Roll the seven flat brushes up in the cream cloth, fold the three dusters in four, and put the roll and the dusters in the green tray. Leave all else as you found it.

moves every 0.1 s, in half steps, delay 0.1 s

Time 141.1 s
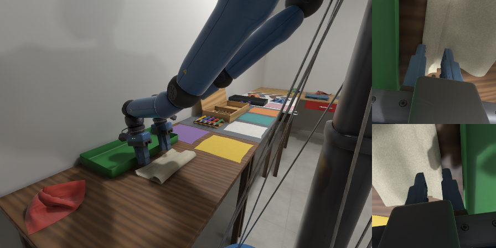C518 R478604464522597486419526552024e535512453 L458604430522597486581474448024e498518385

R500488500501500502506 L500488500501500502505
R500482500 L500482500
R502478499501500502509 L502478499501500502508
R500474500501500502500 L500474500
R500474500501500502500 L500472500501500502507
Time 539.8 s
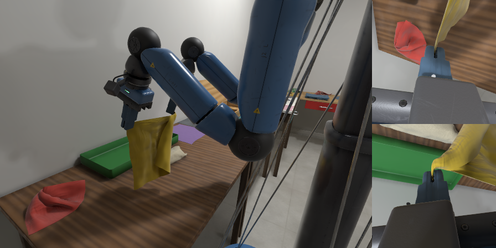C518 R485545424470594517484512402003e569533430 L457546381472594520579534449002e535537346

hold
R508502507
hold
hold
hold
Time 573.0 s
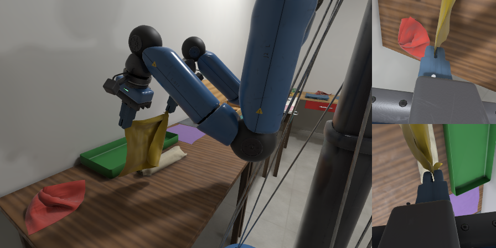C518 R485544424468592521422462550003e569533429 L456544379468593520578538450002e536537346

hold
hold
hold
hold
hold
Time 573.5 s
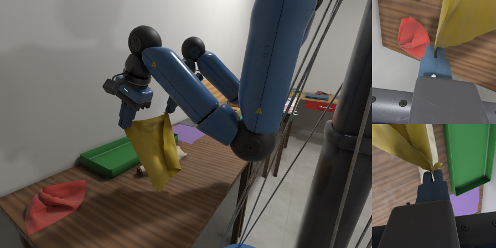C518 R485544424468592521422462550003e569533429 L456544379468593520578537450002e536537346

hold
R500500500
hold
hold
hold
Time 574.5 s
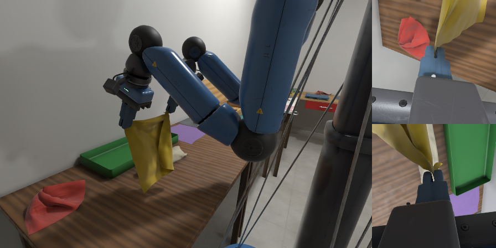C518 R485544424468592521422462550003e569533429 L456544379468593520578538450002e536537346

hold
hold
hold
hold
hold
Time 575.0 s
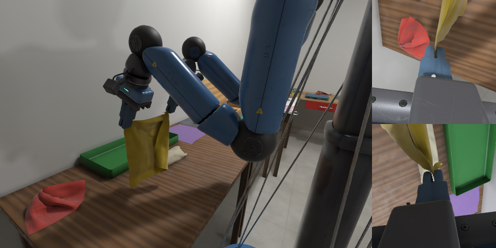C518 R485544424468592521422462550003e569533429 L456544379468593520578538450002e536537346

hold
hold
hold
hold
hold
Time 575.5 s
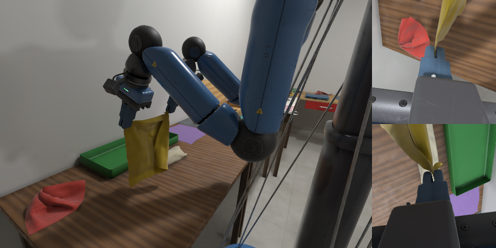C518 R485544424468592521422462550003e569533429 L456544379468593520578538450002e536537346

hold
hold
hold
hold
hold
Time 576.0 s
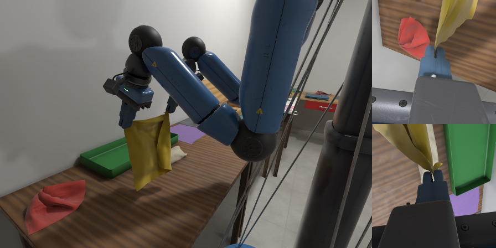C518 R485544424468592521422462550003e569533429 L456544379468593520578538450002e536537346

hold
hold
hold
hold
hold
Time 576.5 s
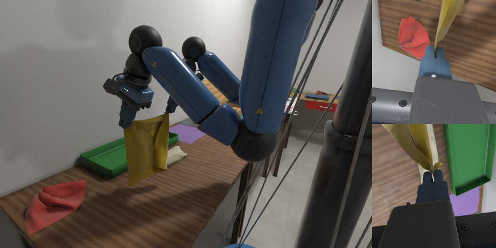C518 R485544424468592521422462550003e569533429 L456544379468593520578538450002e536537346

hold
hold
hold
hold
hold
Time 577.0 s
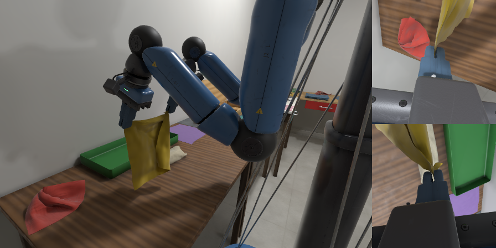C518 R485544424468592521422462550003e569533429 L456544379468593520578538450002e536537346

hold
hold
hold
R500502500
Re504494502 L500502500e506492498
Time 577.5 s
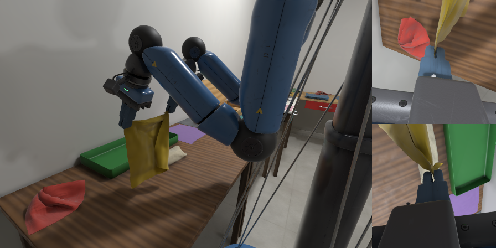C518 R485544424468592521422462550003e569533429 L456544379468593520578538450002e536537346

Re507486502 Le512482496
Re512478503 Le518474494
Re515474504 Le520468493
Re516470505 Le521464492
Re516468505 Le521462492
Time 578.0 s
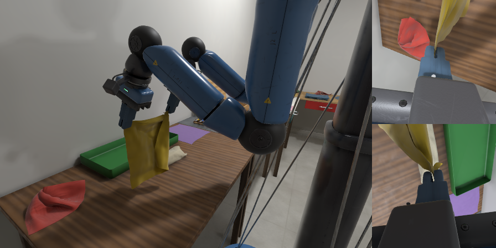C518 R485544424468592521422462550003e571528430 L456544379469593520578537450002e539531345

Re515468504 Le520462493
R500500500e514470505 Le518466494
Re510474503 L502498499e514470495
Re507480502 Le510476497
R500498500 L500498500
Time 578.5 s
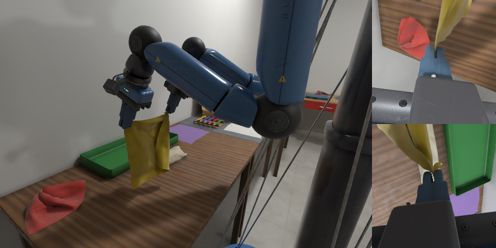C518 R485544424468592521422462550003e576519431 L456544379468593520578538450002e544521343

hold
hold
R500498500
hold
hold
R507500492496500495500 L507502492498500497500
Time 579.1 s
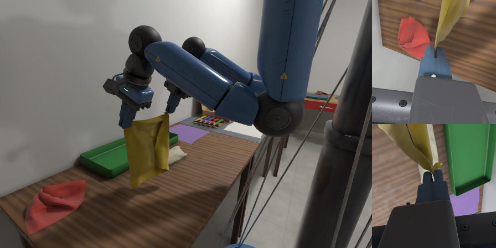C518 R485544424468592521422462550003e576519431 L456544379468593520578538450002e544520343

R512504486493500490500 L511506484494500492500
R519508478492500489500 L518508474493500488500
R526510471492500486500 L523510468493500488500
R529510466492498486500 L527512465490500487500
R530510463490498487500 L531512464490500487500
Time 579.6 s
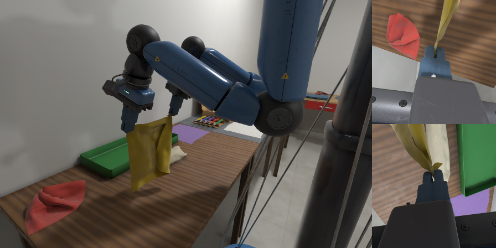C518 R489546419476596516419471552003e575518430 L460546374475596516581529449002e545520343

R534512462490500487500 L534512462492500486500
R537512463492500486500 L537512463492500486500
R540512460491500484500 L540512460491500484500
R540512460491500484500 L540512460489500486500
R533514468490500487500 L532512466490500487500
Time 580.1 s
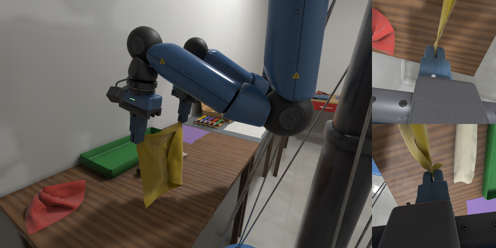C518 R499550408490599507416488553003e576519429 L470550363489599507584513447002e550520343

R524516475492500489500 L524514475493500490500
R512518486 L512518486495500494500
R504520495498500497500 L505522494496500495500
R502524499 L502524499
R500526500499500498500 L500526500
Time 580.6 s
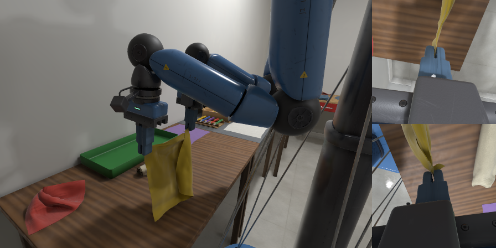C518 R504555403497600502416496554003e577519429 L475555358497600502584504446002e552519343

R497524502500500500500 L497526502
R489524506502500503500 L489524506502500503500
R483526510504500505500 L481524512504500505500
R476526515504500505500 L476526515504500505500
R470524520504500505500 L470526520504500505500
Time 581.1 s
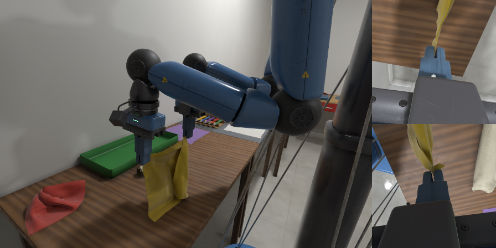C518 R502561404495600503416494554003e578519430 L472561359495600503584506446002e552519342

R467524522502500506500 L467526520504500505500
R466526521502500506500 L467526520502500506500
R467528520504500505500 L468526521502500506500
R470528520505500506500 L468528521505500506500
R470530520506500508500 L467532520506500508500
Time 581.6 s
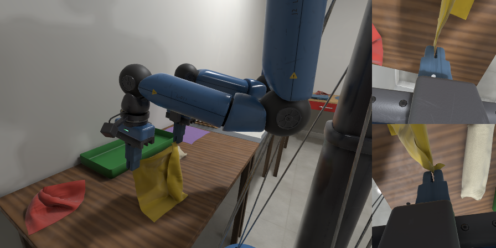C518 R492570410490599506416489553003e574518430 L463570365490599506584512446002e546520343

R466534521504500509500 L466534521506500508500
R462536523503500508500 L464534522503500508500
R467536522505500506500 L467534522503500508500
R470530520506500508500 L470532520506500508500
R476522515503500508500 L478522514505500506500
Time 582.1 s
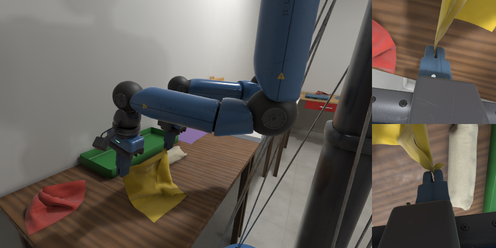C518 R483579416484598510417481553003e570517430 L454579371484598510583519447002e541521344

R487514510502500506500 L486514508504500505500
R495506504 L494506505
R500502500501500502500 L498500501
R500498500 L500498500500500503500
hold
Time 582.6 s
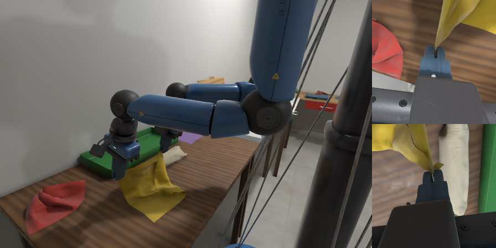C518 R480582418480597512418476552003e569517430 L451582373480597513582524448002e540521345

hold
hold
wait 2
R495504504501500502500 L497504502501500502500
R489510506501500504500 L490510507
R484516509500500507500 L481520512502500503500
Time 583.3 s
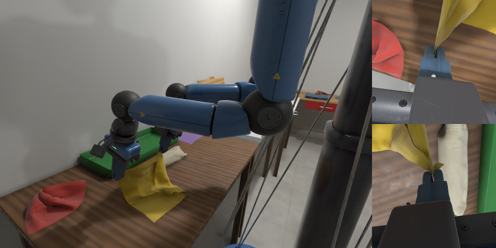C518 R479583419479597513418476552003e569517430 L450583373479597513581525448002e540521345

R480522513502500509500 L476528515504500505500
R475526516502498509500 L473532518504500505500
R473528518502498509500 L472534519504500505500
R474526519502500509500 L473534518504500505500
R476524518500500510500 L475532516
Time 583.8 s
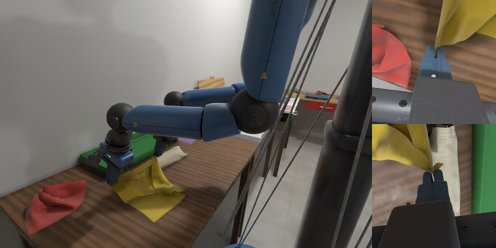C518 R472591423471595514420468551003e565516430 L442592378475595516580530449002e533521347

R476520515500498510500 L478530517501500504500
R481518514499498508500 L479528516
R481518514499498508500 L481528514502500503500
R481518514499496508500 L481526514
R481516514499496508500 L482526513501500502500
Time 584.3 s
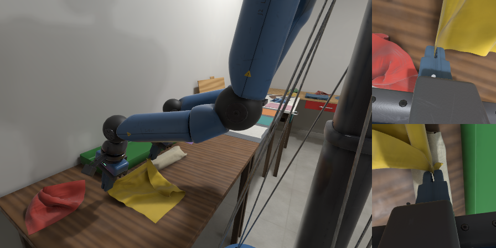C518 R467596427464592512422463550003e563515431 L437600382473595517580532449002e526520349

R482514513499498508500 L481524514501500502500
R486512511499498508500 L485522514501500502500
R487510510 L487518510501500502500
R490508507500500503500 L490514507
R491506504500500503510 L494510505501500502510
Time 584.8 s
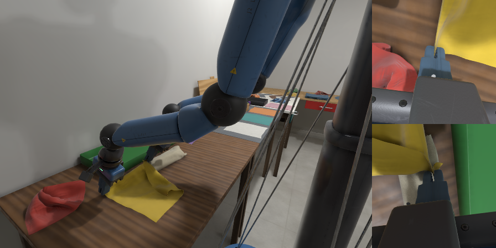C518 R462600430458590510423459549003e559514432 L433607386472594518579534449002e518519352

R492502503501500502508 L492506503501500502509
R495498504500500500519 L492500503500500500520
R495498504 L492496503
R495496504 L495496504
R494490505 L494490505
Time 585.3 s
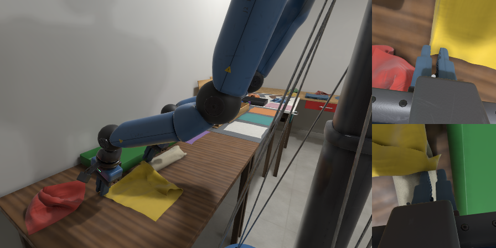C518 R460600431457590510423458549011e557513432 L431607387471594519579534449023e516518352

R493484508 L492482506
R493478508 L490472507
R495476506 L490468507
R498476507 L494468505
R499478506 L497472502500500500497
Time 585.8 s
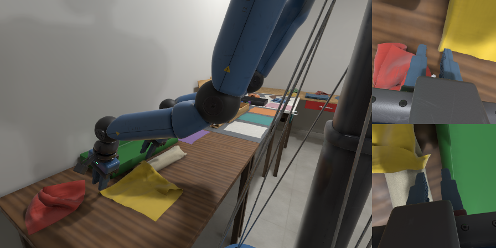C518 R459594433457590510423458549022e559513433 L428600389471594519579534449022e516518353

R508484504498500497500 L503478498499500498500
R517488500496500495497 L513482490496500495500
R531490494494500495500 L524484482495500494500
R544492492491498492500 L534486475494500492497
R554492492491498492496 L543488468494500489500
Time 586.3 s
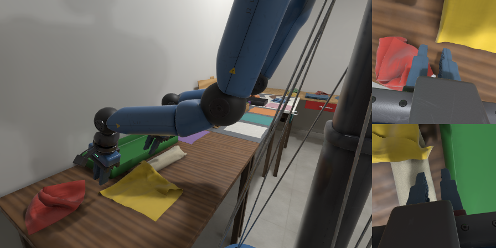C518 R465591433462592506421464550019e565516434 L433595385476596515580529448017e521519351

R560492490491500492496 L549488466494500489500
R566494488490500490500 L553488463493500490500
R566494485490498490500 L553488461493500490496
R565494487490498490500 L553490461494500489500
R560496487490500490497 L550492463494500489500
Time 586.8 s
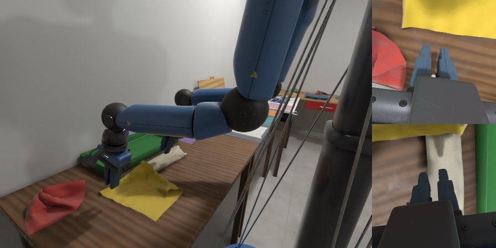C518 R483589429470595497418476552015e579519435 L447592375485598510583518447013e532521347

R553498488493500490500 L545494467494500492500
R547498490493500490500 L538496471494500492497
R534498492492498493500 L527496480494500492500
R521498494494498495500 L516496488495500494500
R510500497496500495500 L508498494
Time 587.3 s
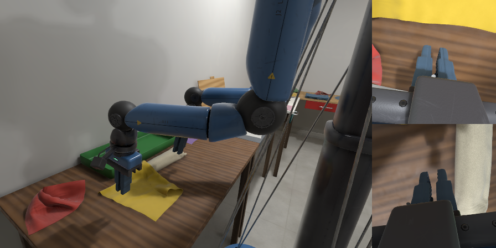C518 R494588427477597490416485553012e587520436 L456590368492600505584509446010e537521345

R502500499499500498503
hold
hold
hold
R501500502500500500496
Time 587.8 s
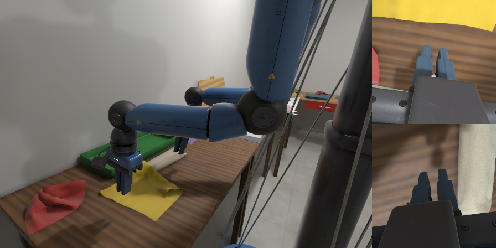C518 R494588426477597489416486553015e587520436 L456590368492600505584509446010e537521345

hold
R500500500
hold
L500500500
hold
R501498502500500500503 L501500502502494499503
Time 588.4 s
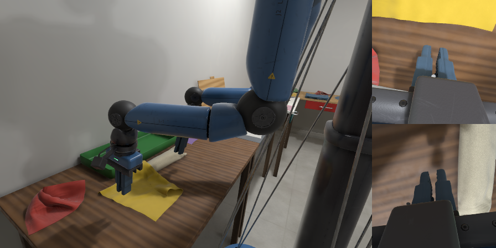C518 R494588427478597489416486553010e587520436 L456590368492600505584509446010e537521345

R504500505502500499500 L502502503502486499500
R509500508500500497506 L506502505500480497500
R511500512500502497500 L510504507500474497500
R515500516502502496504 L512504509500470497503
R520500520 L514506512502468496495
